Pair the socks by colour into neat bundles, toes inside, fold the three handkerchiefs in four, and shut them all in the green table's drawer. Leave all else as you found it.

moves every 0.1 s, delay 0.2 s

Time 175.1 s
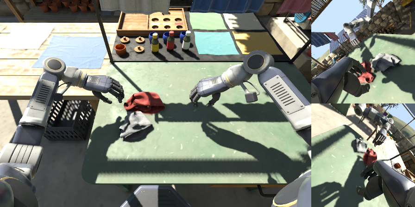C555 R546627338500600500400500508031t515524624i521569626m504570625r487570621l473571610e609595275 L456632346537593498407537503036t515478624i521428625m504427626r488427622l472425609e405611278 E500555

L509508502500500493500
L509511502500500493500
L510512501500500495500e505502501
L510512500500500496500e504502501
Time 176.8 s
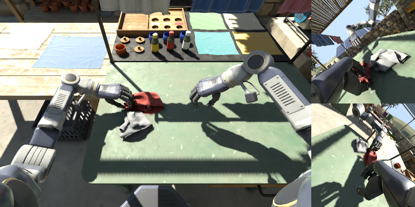C555 R546627338500600500400500508031t515524624i521569626m504570625r487570621l473571610e609595275 L466643348550586498414550503024t515473624i521434626m504434626r488435621l472431609e412615278 E500555

Lt500496500i500506500m500506500r500505500l500505500
Lt500495500i500506500m500506500r500505500l501505500
Lt500495500i500506500m500506500r500505500l501505500
Lt500495500i500506500m500506500r500505500l500505500
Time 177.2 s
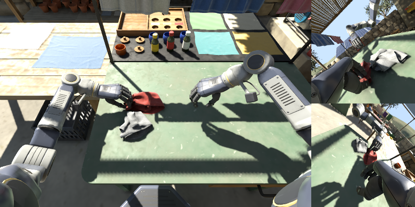C555 R546627338500600500400500508031t515524624i521569626m504570625r487570621l473571610e609595275 L466643348550586498414550503011t515467625i521441626m504442626r488441622l472437609e412615278 E500555

Lt500495500i500506500m500506500r500505500l500505500
Lt500495500i500507499m500507499r500505500l500505500
Lt500495500i500507498m500506499r500505500l500505500
Lt500495500r500506500l500505500
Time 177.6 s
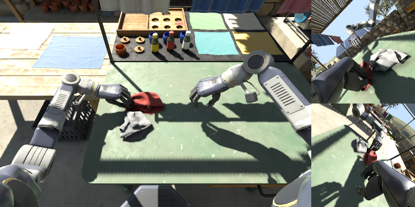C555 R546627338500600500400500508031t515524624i521569626m504570625r487570621l473571610e609595275 L466643348550586498414550503000t515462625i521448626m504449626r488447622l472443609e412615278 E500555

Lt500493500l500505500
Ll500505500
Li500501500
Lt502482494i499510497m501505498
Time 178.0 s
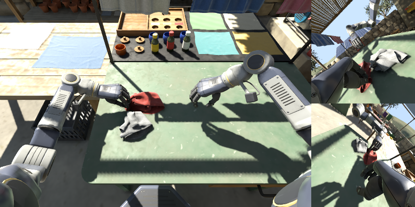C555 R546627338500600500400500508031t515524624i521569626m504570625r487570621l473571610e609595275 L466643348550586498414550503000t515459626i521450625m503452626r488453622l472450609e412615278 E500555

L501499500t503469487i498517493m501508496
R503499499 L502494500500500501500t505461480i497522489m502511494
R507499499 L503488500500500503500
R510500499 L504484500500500504500i498523489
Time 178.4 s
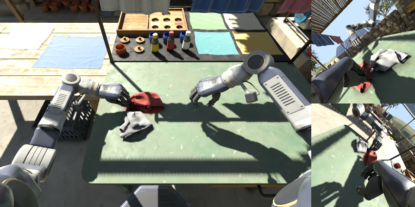C555 R546627338500600500400500508031t515524624i521569626m504570625r487570621l473571610e609595275 L466642348550587498413550503000t513454625i520449626m502453626r488453622l472451609e412615278 E500555

R512500499 L506483500500500505500t506467482
R513499499e504496496 L508482501500499505500i497522489
R514499499e505495496 L510480503500499506500t506468482i496522489
R515500499 L513480504500498507500t502506501i499500500m502496500r500496500l500496500
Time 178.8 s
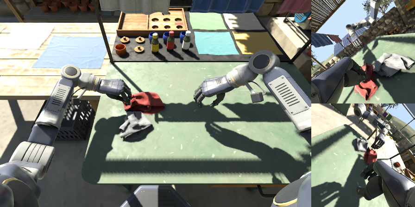C555 R551627338500600500400500508031t515524624i521569626m504570625r487570621l473571610e611594273 L469635349543590498410543502000t513451623i522450626m502453625r488453622l472451609e410613280 E500555

R516500500 L516480504500496508500
R516499500 L517481505501495508500
R516499500 L519482506501495508500e498487514
R517499501 L519484506500494508500t501497499i499505498m500499500
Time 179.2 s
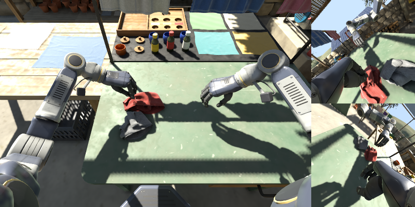C555 R558627339500600500400500508031t515524624i521569626m504570625r487570621l473571610e612593271 L475627352532595500405532497000t514454624i522447626m504451625r488450622l472448609e410609285 E500555

R517499502 L519486506500494507500t501499499i499504499m499499500
R516500501 L520487506499495506500t500502500i500502499m499498501
R515500501 L520488506499495507500t500502500
R515499501 L520490505500494506500
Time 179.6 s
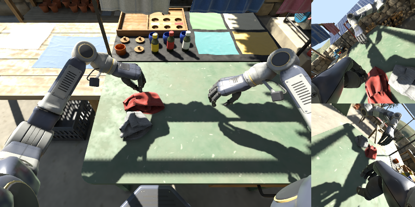C555 R566627340500600500400500508031t515524624i521569626m504570625r487570621l473571610e613593269 L483621355521598502403521489000t514454623i522447626m503451625r488449622l472448609e411603292 E500555

R514499501 L519491505500494505500t500501499
R513499501e503494501 L518492505499495505500
R511499500 L516494505499496505500t500500499
R509499500 L514496504500496504500
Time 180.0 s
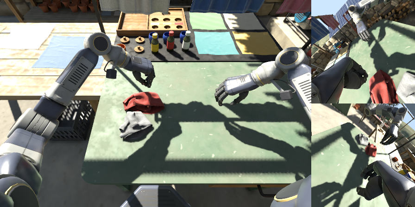C555 R572627341500600500400500508031t515524624i521569626m504570625r487570621l473571610e614591269 L492617358512599502403512480000t514455622i522448626m503451625r488449622l472448609e415598299 E500555

R507499500 L511496503500496502500
L506498501500498501500
R500499499
L499499499
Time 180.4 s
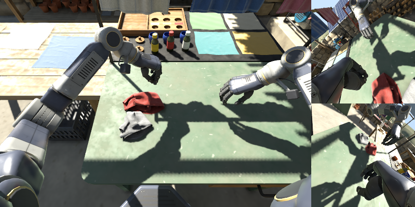C555 R575627341500600500400500508031t515524624i521569626m504570625r487570621l473571610e614590268 L496616360507600501403507476000t514455622i522448626m503450626r488449622l472448609e418595303 E500555

L499499499
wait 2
R499500499 L499500499
L498500498
hold
L499500499
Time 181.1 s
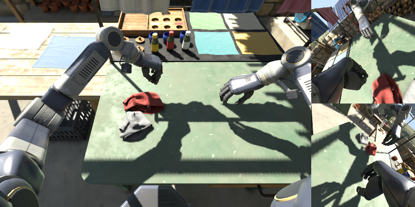C555 R575627341500600500400500508031t515524624i521569626m504570625r487570621l473571610e614590268 L497616360507600502403507476000t514455622i522448626m503450626r488449622l472448609e418595303 E500555

hold
hold
L492499497500501498500t500502500i501500500m499498500r500498500l500498500
L484499496501502496500t500510501i501492501m499491501r500492500l498492501e489504492
R498499499 L479500495501503495500t500520502i501485501m499485501r500484501l500487500
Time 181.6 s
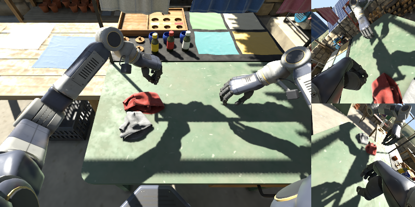C555 R575627341500600500400500508031t515524624i521569626m504570625r487570621l473571610e614590268 L495616359508600501403508476000t514455622i523448626m503449626r488449622l472447609e417596302 E500555

L477501494501504494500t500520501i501482500m500487500r500488500l501485500
L476502494501505493500i499488499m501488499r500492499
L475502494501505493500t501506500i498494499r500494499l501493500
L473503493501505492500i498499500
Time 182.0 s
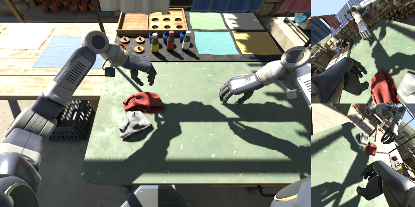C555 R575627341500600500400500508031t515524624i521569626m504570625r487570621l473571610e614590269 L487616358516599503403516481025t514474624i524433626m502436626r488435622l472433610e413598298 E500555

L473504493502504491500t501500501i499500500
L474506493501504491500
L475506493501505491500e494508485
L476507493501505490500t501499500i499501500m501501500e495507486
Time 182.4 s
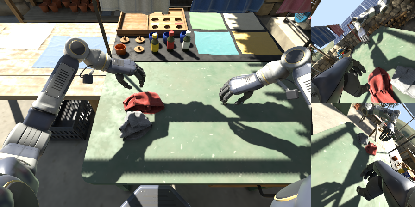C555 R575627341500600500400500508031t515524624i521569626m504570625r487570621l473571610e614590269 L477618355529596503405529489033t514477624i522430626m503430625r488430621l473429610e409605289 E500555

L477509493500504489500
L477511493500504489500
L477513492500504489500t500499500
L479516492500504489500
